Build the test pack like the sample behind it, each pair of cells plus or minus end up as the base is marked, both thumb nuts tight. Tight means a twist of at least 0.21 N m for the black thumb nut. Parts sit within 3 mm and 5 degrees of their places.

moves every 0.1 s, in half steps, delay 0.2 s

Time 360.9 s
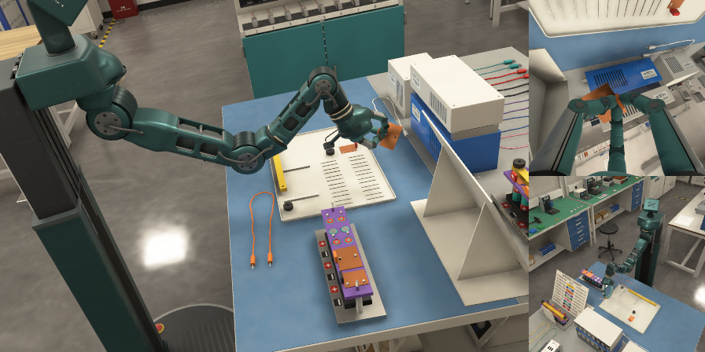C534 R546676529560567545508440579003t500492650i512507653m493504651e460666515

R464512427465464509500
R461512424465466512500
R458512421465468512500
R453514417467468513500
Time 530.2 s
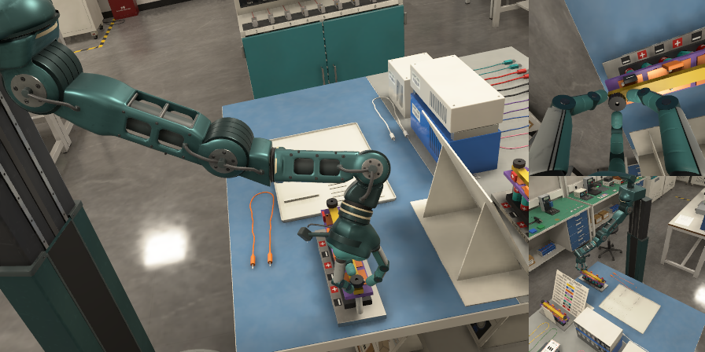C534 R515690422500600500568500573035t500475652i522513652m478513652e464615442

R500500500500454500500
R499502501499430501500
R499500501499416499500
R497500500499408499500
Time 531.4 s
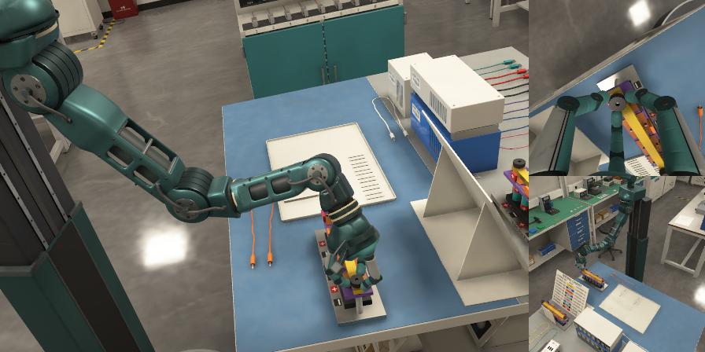C534 R515690422500600499439501579027t500479652i519511652m481511652e440641444

R500502500500548500500t500505498i493496497m506496497
R499502501501578501500t500515492i481489489m519489489
R500500500501600501500t500525486i471483479m530483479
R501500501500608500500t500527484i469482477m531482477
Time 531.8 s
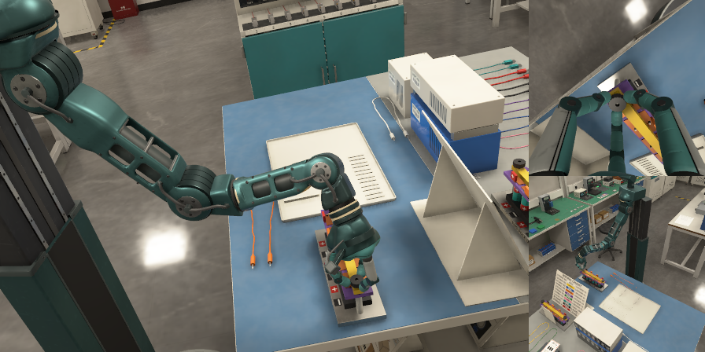C534 R515690422500600500465500594023t500481652i517510652m482510652e443638445

R501498501500608500500
R500498500500590500500
R501498499499568501500
R501496499499538501500t500525485
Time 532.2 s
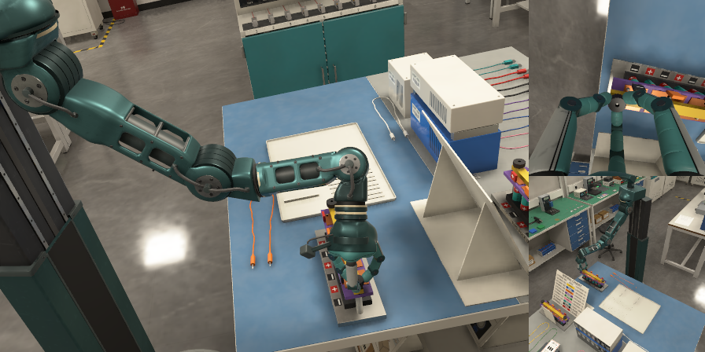C534 R515691422500600500536500593021t500483652i516509651m483510651e456626444

hold
hold
Rt500519490i476486485m524486485
Rt500507497i491495496m509495496
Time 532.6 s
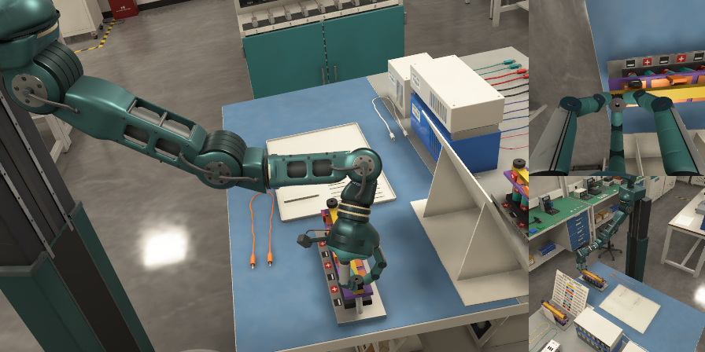C534 R515690422499600500551501586021t500483651i517510652m483510651e459622443

Rt500499500i501500500m499500500
Rt500499500
Rt500499499i501500499m499501499
Rt500498499i501500499m498501499
Rt500496500i502501499m497502500
Rt500497500
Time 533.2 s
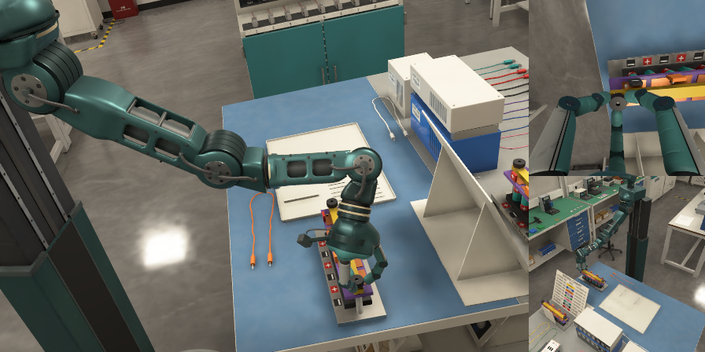C534 R515690422500600500551500586026t500480652i520511652m482511651e459622443

R499502501500498500500m499500500
R499502501500478500500t500498500m500500501
R501502501500454500500t500498501i501501501m499501501
R499500501500430500500t500498501
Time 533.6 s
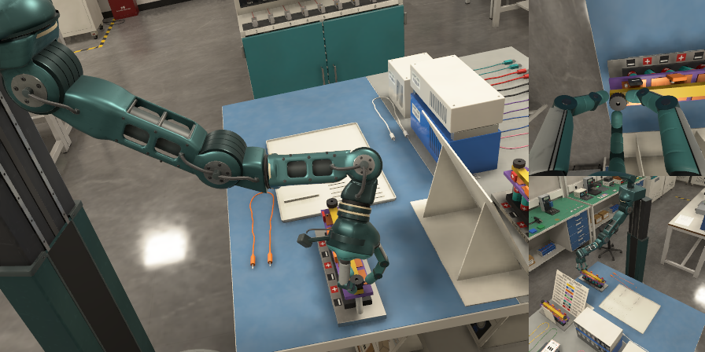C534 R515690422500600500551500586031t500477651i521512651m479512651e459622443

R499500501500414500500
R497500500500408500500t500499500
R499500499500408500500
R499500499500408500500
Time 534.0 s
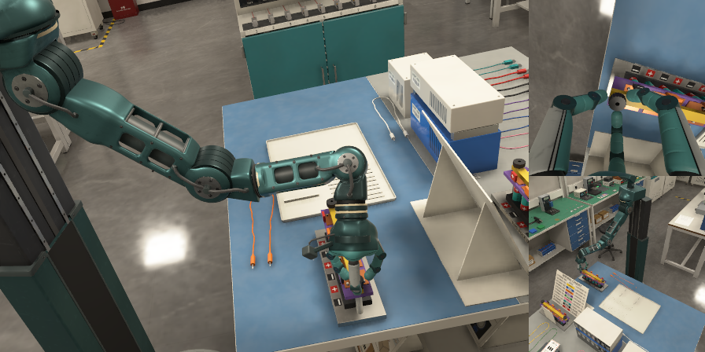C534 R515690422500600500499500600034t500475652i522513652m478513652e448634445

R500500500500410500500t500503500i498499500m502499500
R499500499499422499500t500505500i496498500m504498500
R499500499500438497500
R500502500501464499500t500505500i496498500m504498500
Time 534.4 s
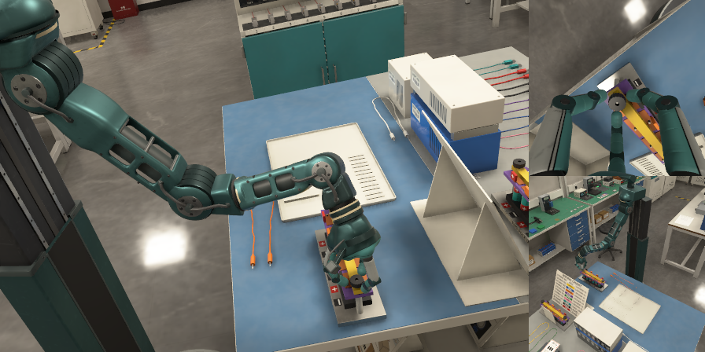C534 R515690422499600500438500579032t500476652i521512652m479512652e439641444

R501500499500490500500t500504500i496498500m504498500
R499500499500522500500t500505500i499500500m499500500
R500502500500548500500t500509496i488493494m513493494
R500502500501578501500t500517491i478487486m523487486
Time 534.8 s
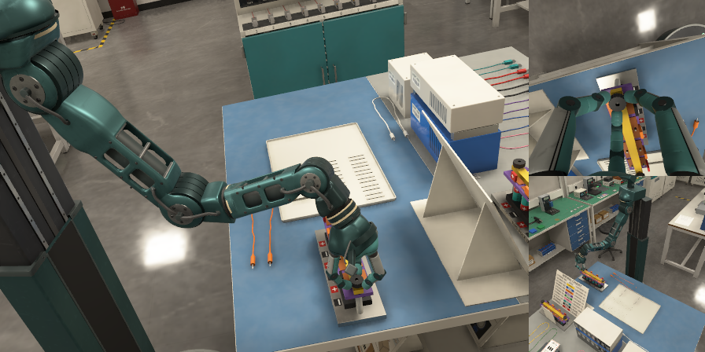C534 R515690422500600499424500565025t500480653i518511653m481511653e437642443

R499502501501598501500t500519489i474485483m527484483
R499500501500608500500t500521488i472484481m528484480
R500498500499608501500t500523486i470483479m531483478
R501498501499592501500t500524485i469482477m532482476
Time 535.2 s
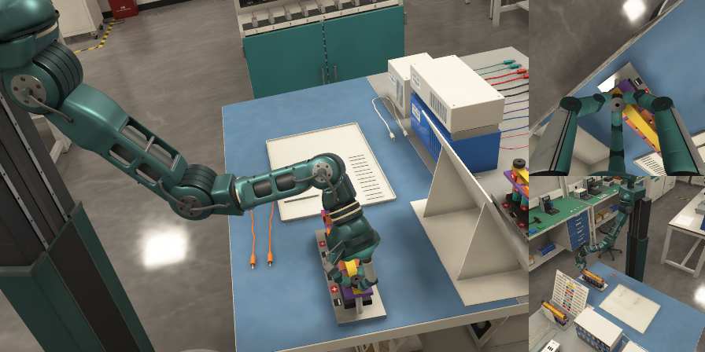C534 R515690422500600501472500596021t500482652i516510651m483510652e446636445

R500498500499568501500
R500498500500538500500m531482477
R500498500500516500500
hold
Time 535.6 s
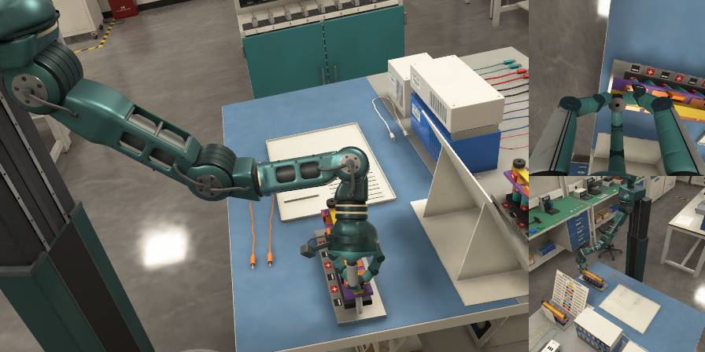C534 R515690422499600500529500596021t500483651i516509651m483510652e455627444

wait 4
R500496500
hold
hold
Rt500513494i483491491m517490491
Rt500499500i499500500m501500500
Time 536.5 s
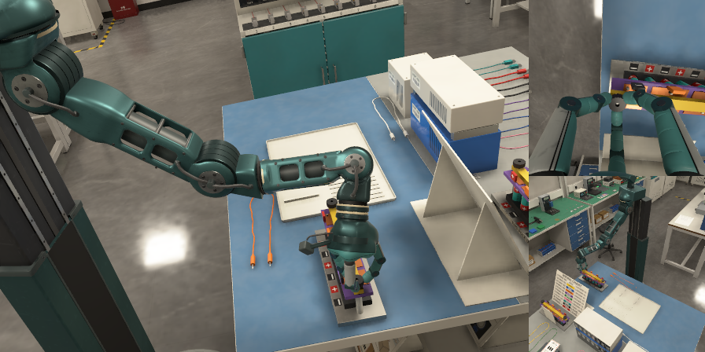C534 R515690422499600500531500595021t500483651i516510651m483510652e455627444

Ri501500500m499500500
Rt500499500i501500500m499501500
Rt500499499i501500499m499501499
R500500500t500498499i501501499m498501499
Rt500497499i502501499m497502499
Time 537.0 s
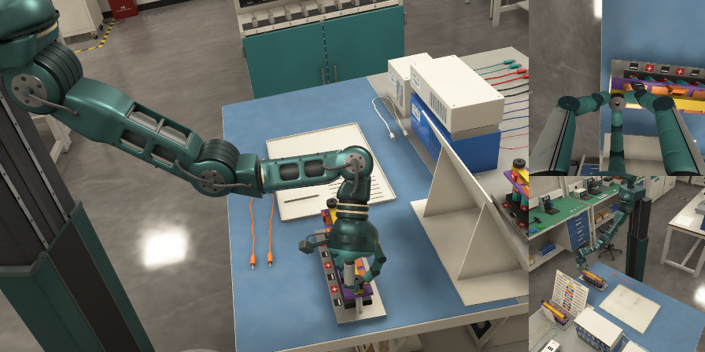C534 R515690422500600500532500595026t500480652i519511652m481511652e455627444

Rt500498500m498501500
hold
Rt500498501i501501501
Rm499501501
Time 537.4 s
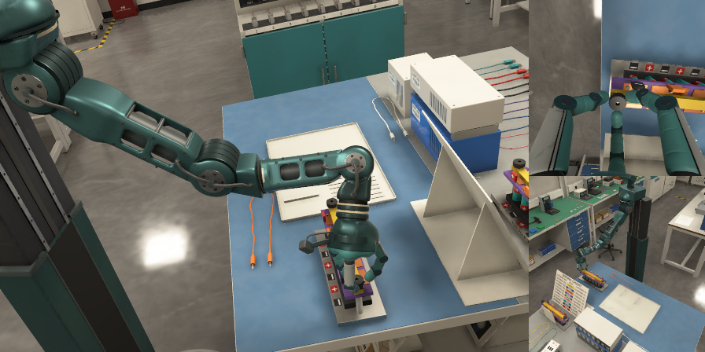C534 R515690422500600500533500594033t500476652i522512652m478512652e455627444

Rt500498501i501501501
Rt500498501
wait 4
R500502500
hold
R500500500
hold
hold
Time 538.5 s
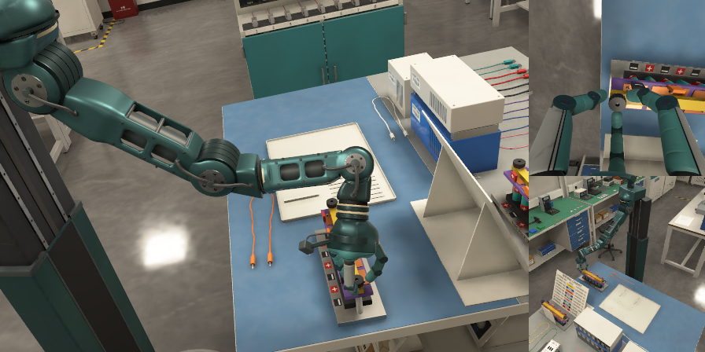C534 R515690422500600500533500595035t500474653i522513652m478513652e455627444

R500488500
R499474501501498499500
R501462511501492499500
R503460524503482500500
R508470545504466501500
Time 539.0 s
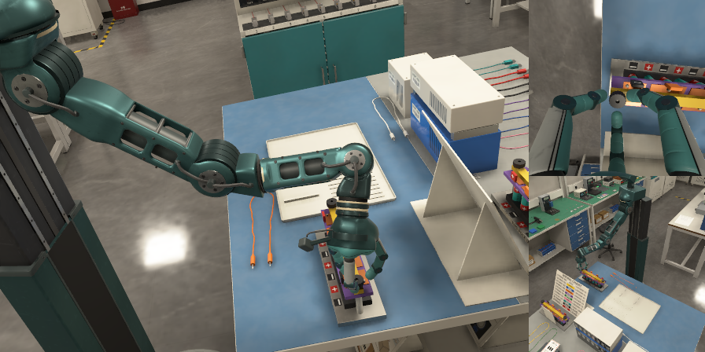C534 R515687422500600500532500595035t500474653i522513652m478513652e454628445

R510486563506452503500
R508496575504444501500
R505498578504442501500
R501500576504440501500
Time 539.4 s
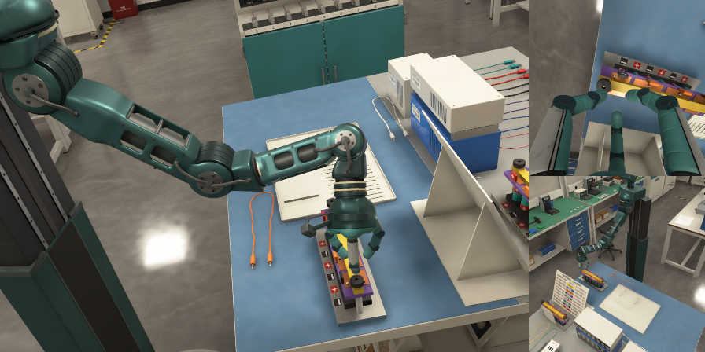C534 R516681433499600503505497600035t500474653i522513652m478513652e452631450

R500500575503440500500
R494502575503442500500
R493502577501442499500
R490502574501440499500
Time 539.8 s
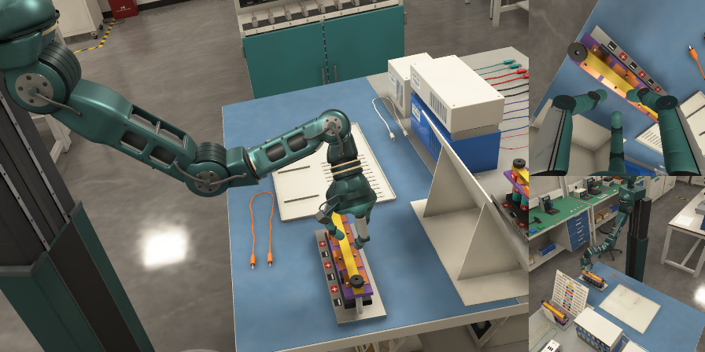C534 R516681449496600504462495592035t500474653i522513652m478513652e447635457

R487502577500440497500
R485502576500440497500
R483502576500440497500
R482502573500444494500
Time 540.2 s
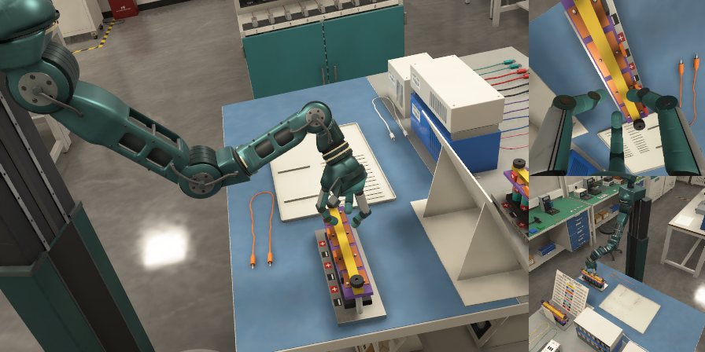C534 R514682465496600502427495568035t500474653i522513652m478513652e440640462

R482504570500448494500
R485506562501456496500
R490508550500464497500
R493512534501474499500
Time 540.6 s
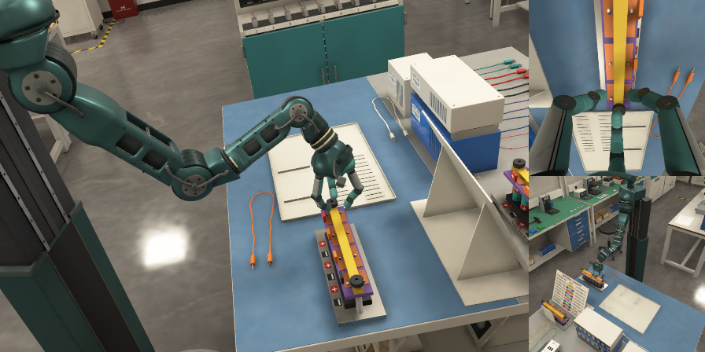C534 R511682478498600500407498538035t500474653i522513652m478513652e435642465

R494516522501484499500
R498510509
hold
R500500500
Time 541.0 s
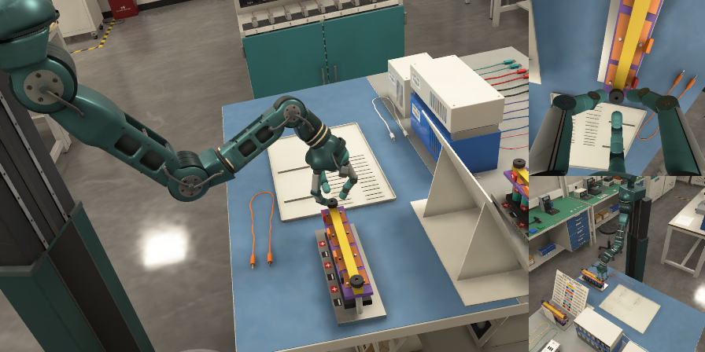C534 R509685486500600500402500518035t500474653i522513652m478513652e432644466

hold
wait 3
R500506500500488500500
R500512500500478500500
R500516500500474500500
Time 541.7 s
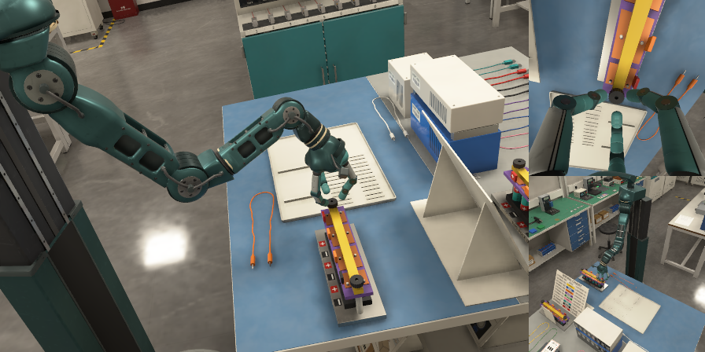C534 R509685487500600500401500517035t500474653i522513652m478513652e432644466

R501516499500474500500
R501516499500472500500
R500516500500474500500t500503500i498499500m502499500
R500510500501484499500t500505500i496497500m504498500
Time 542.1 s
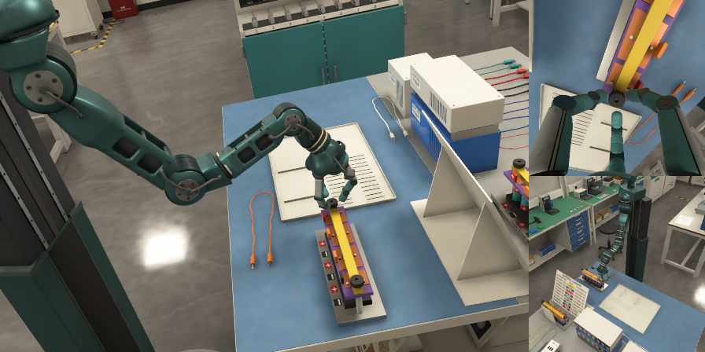C534 R509689486500600500400500498035t500474653i522513652m478513652e431645464

Rt500505500m504497500
Rt500505500i496497500m504497500
Rt500505500i496497500m505497500
Rt500502499i498499499m502499499
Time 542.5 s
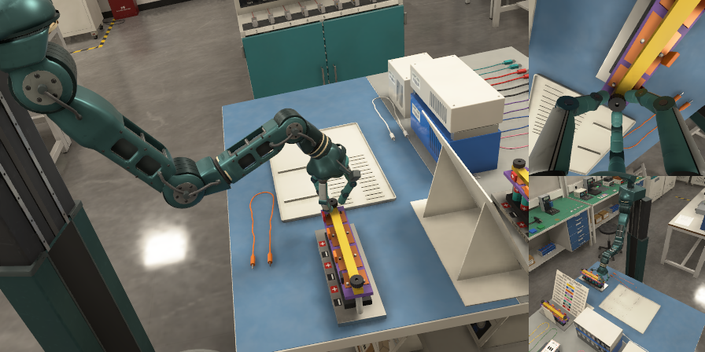C534 R509690487500600500401500488028t500479653i519511653m480511653e430645463

Rt500511494i486492492m514492492
Rt500521489i474485483m526485483
Rt500527484i468481476m533481475
hold
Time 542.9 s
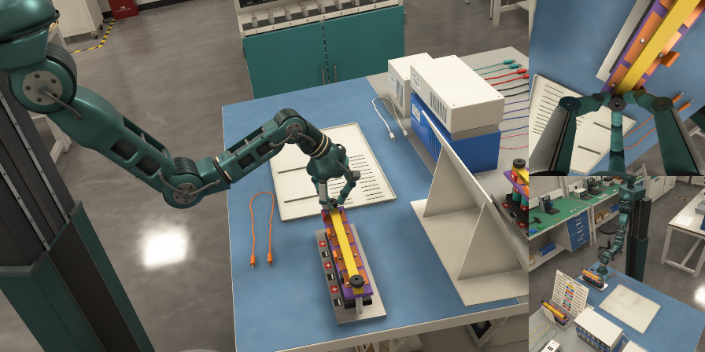C534 R509690487500600500401500488022t500482652i516509652m483510652e430645463

R500498500500504500500
R499498501500524500500
R499498501500548500500
R499498501499576501500
R499498501499596501500
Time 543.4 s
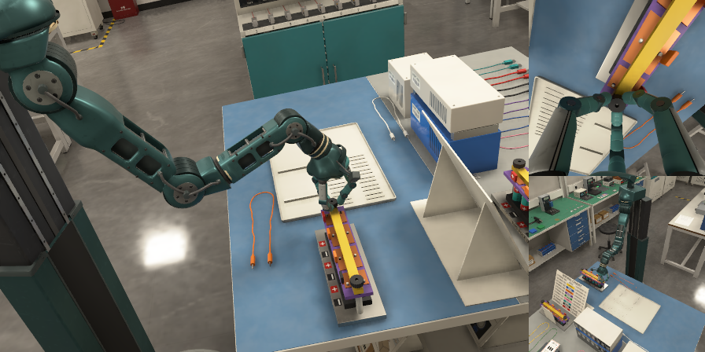C534 R509690486500600500400500499021t500482651i516509652m482510652e431645465

R499498501500604500500
R499498501500606500500
R500498503500608500500
R501498501499608501500
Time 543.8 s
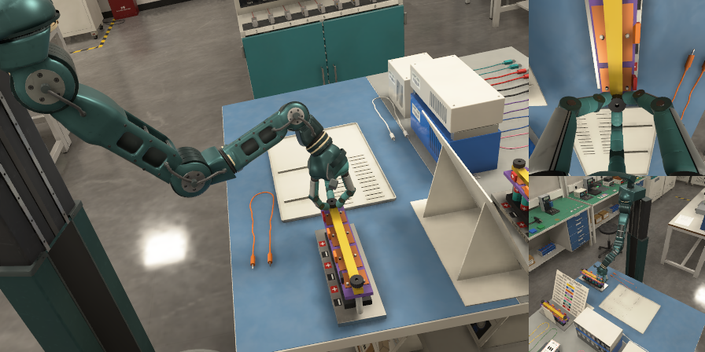C534 R509691486500600501416499554021t500482651i516509652m483510652e435642469

R501498501499608501500
R501498501499606501500
R501498501499590501500
R500498500500568500500
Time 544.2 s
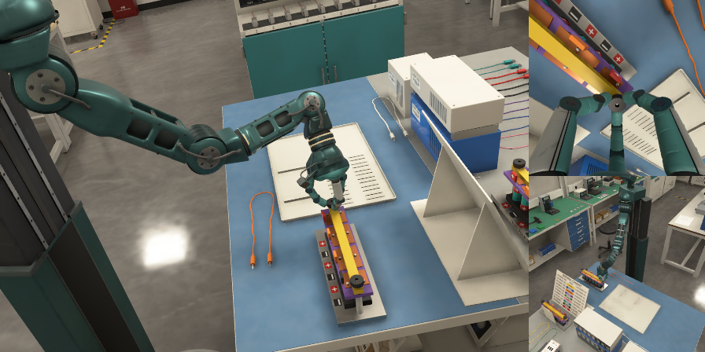C534 R509691487500600500485500599021t500482651i516509652m483510651e448628476

R500496500500540500500m531482478
hold
hold
hold
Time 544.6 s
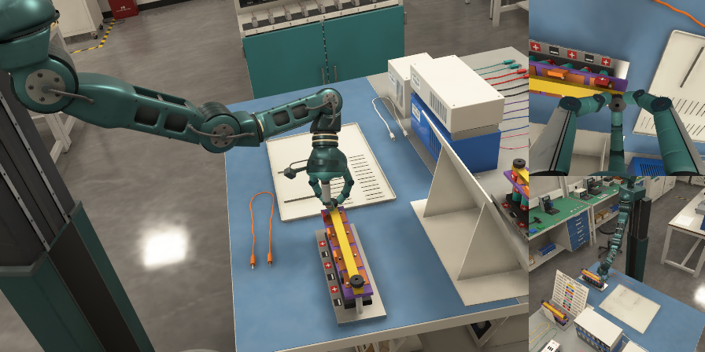C534 R509690487500600500525500597021t500482651i516509652m483510651e454622478

Rt500513494i483490491m517490491
Rt500500499i499500500m501500500
Rt500499500i501500500m499500500
Rt500499500m499501500
R500500500t500499499i501500499m499501499
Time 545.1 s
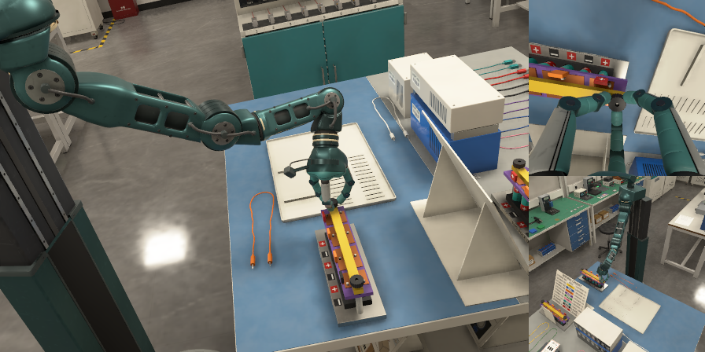C534 R509690487500600500526500597025t500480652i518510653m482510652e454622478

Rt500498499i501501499m498501499
Rt500497499i503501499m497502499
Rt500498500m498501500
Ri502501500
Rt500498501m499501501
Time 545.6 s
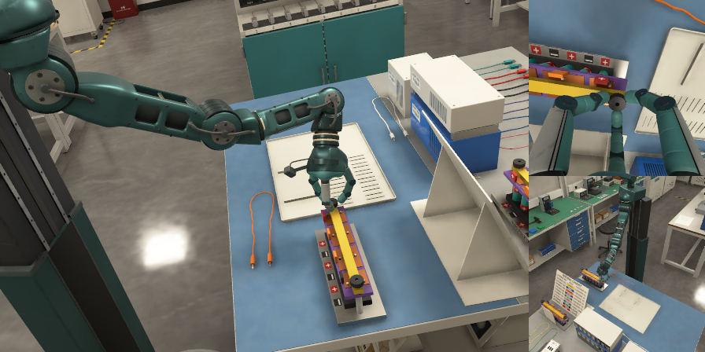C534 R509690487500600500526500596029t500478651i520511652m480512651e454621478

R500500500500488500500i501501501
R500500500500464500500t500498501
R500502500500440500500
R499502499500422500500
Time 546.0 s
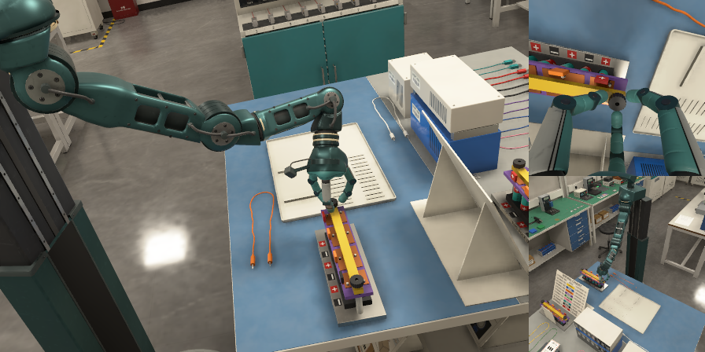C534 R509690487500600500515500599034t500475652i522513652m478513652e452624477

R499500499500412500500
R499500499499408499500t500499500
R500500500499406499500
R499500499501406499500
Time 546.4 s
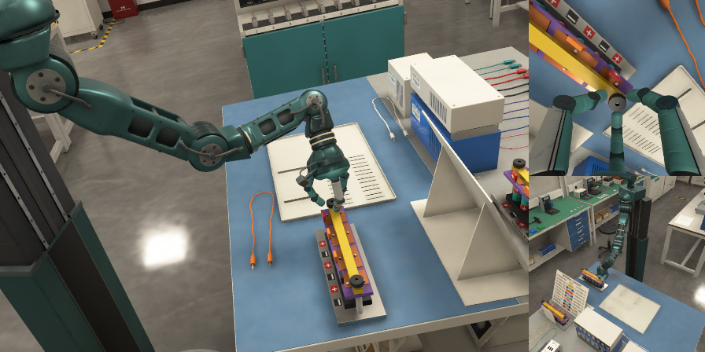C534 R509690487500600500456500590035t500474652i522513652m478513652e442635474

R499500499501416499500t500504500i496497500m504498500
R499500499500430500500
R500500500500452500500t500504500i496497500m504498500
R501500499501476499500t500504500i495497500m504498500
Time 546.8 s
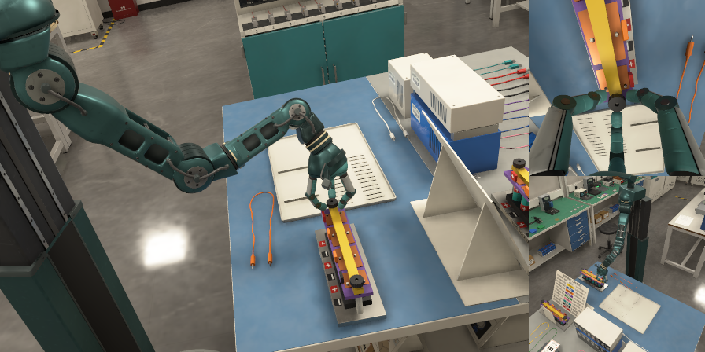C534 R509690487500600500413500549029t500477652i520511653m480511652e434642469

R500500500500506500500t500504500i499500500m502499500
R500500500500534500500t500504500m499500500
R500502500500564500500t500509496i486492493m513492493
R499502501500590500500t500518490i473485483m526485484
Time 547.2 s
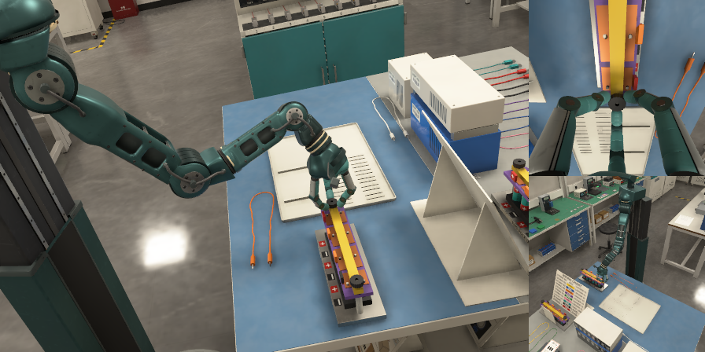C534 R509690487500600500413500549026t500480653i519511653m481511653e434642469

R499500501500606500500t500523487i469482478m531482479
R501500501500610500500t500525485i468482476m532482477
R501498499499600501500
R501498499499582501500
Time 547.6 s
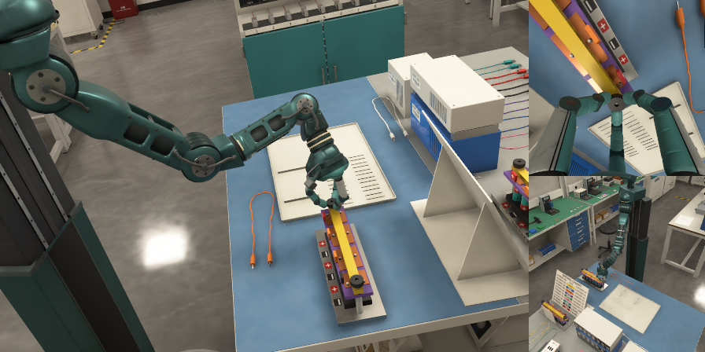C534 R509691487501600501465500594021t500481652i516509652m484509652e443634475

R501498499499554501500
R501498499500526500500
hold
hold
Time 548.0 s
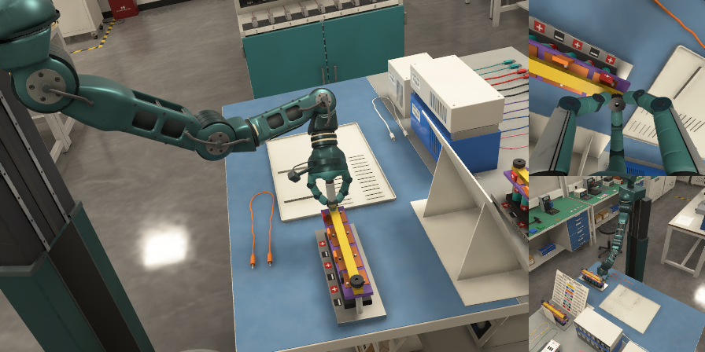C534 R509690487500600499504501600021t500481652i516509652m484509652e450626477

Rt500519490i475485484m525486485
Rt500507497i491495496m509495496
Rt500499500i501500500m499500500
Rt500499500
Rt500498500i501500500m499501500
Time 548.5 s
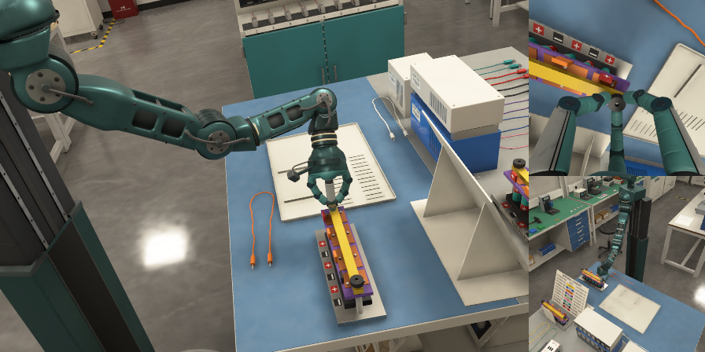C534 R509690487500600500504500600024t500480652i518510653m483510652e450626477

Rt500498499i501500499m499501499
Rt500496499i502501499m497502499
Rt500498500i502501499
Rm498501500
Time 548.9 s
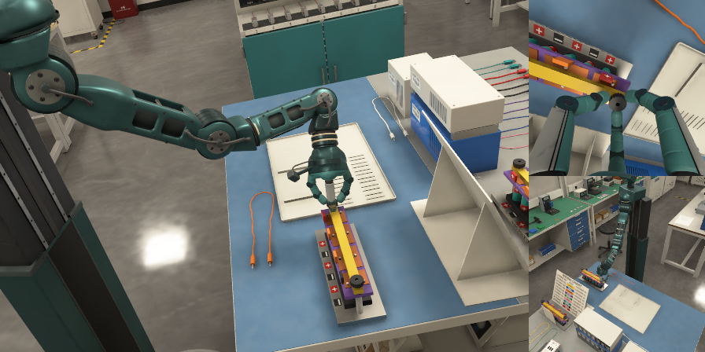C534 R509690486500600500505500600029t500477651i520512652m480511652e450626477

Rt500499501i502501500
Rt500498501m499500501
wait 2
R499486501t500499500
R501472501t500497500i503501500m497502500
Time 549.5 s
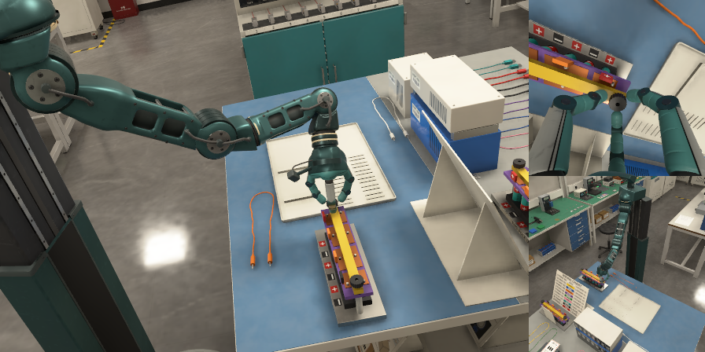C534 R509690486500600500505500600035t500475652i522513652m478513652e450626477

R510460501503492497500t500491500i507504500m492504500
R521458500501480493500t500487500i512507500m488507500
R534462501498464490500t500488500m490506500
R540464501497452489500
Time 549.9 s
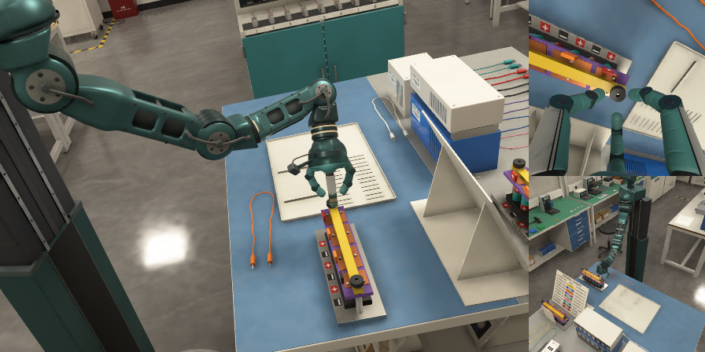C534 R511683487503600501499499600051t500466653i529517652m471517652e450627477

R530458497491446492500
R510448492487448496500
R484434497490458505500
R463424499498466511500
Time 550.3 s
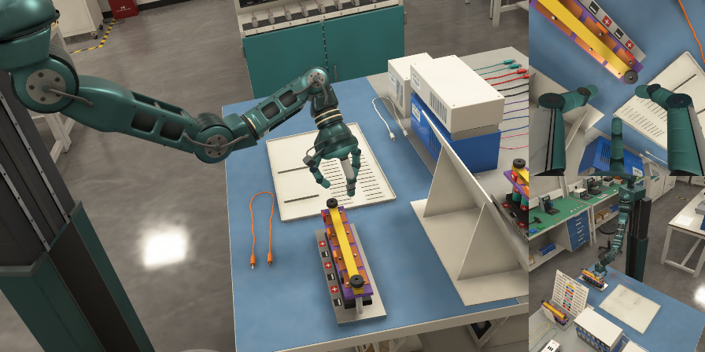C534 R517674486508600497463505593065t500459652i535520652m465520652e447629477

R462426503502474513500
R470440503505478510500
R483456501505484507500
R490472499503488503500
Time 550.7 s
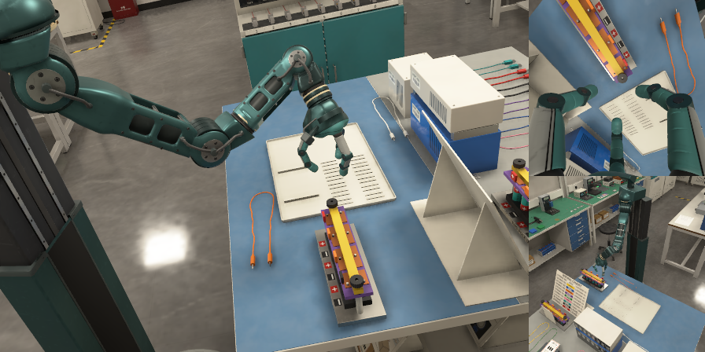C534 R511661486502600498446503584065t500459652i535520652m465520652e446630476

R497486500501494501500
hold
R500498500
hold
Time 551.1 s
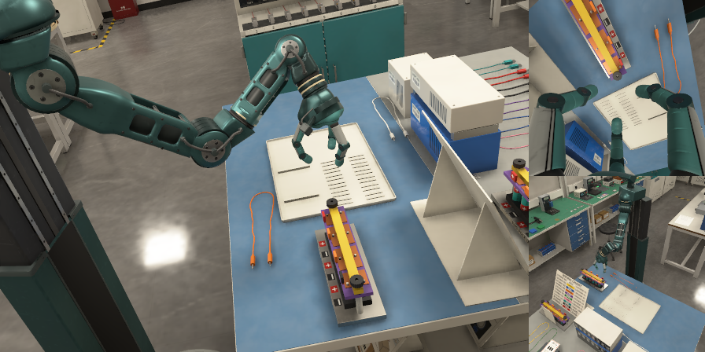C534 R509655486500600500440500580065t500459652i535520652m465520652e447630476

hold
hold
hold
hold
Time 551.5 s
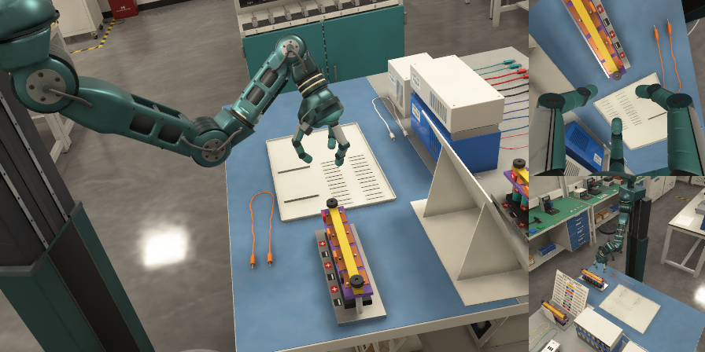C534 R509655486500600500440500580065t500459652i535520652m465520652e447630476

hold
hold
hold
hold
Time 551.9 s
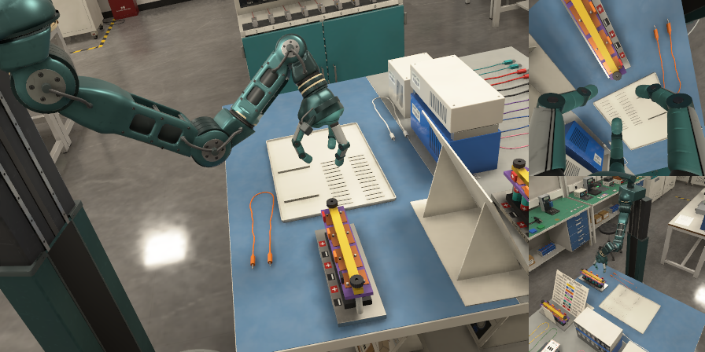C534 R509655487500600500440500580065t500459652i535520652m465520652e447630476

done
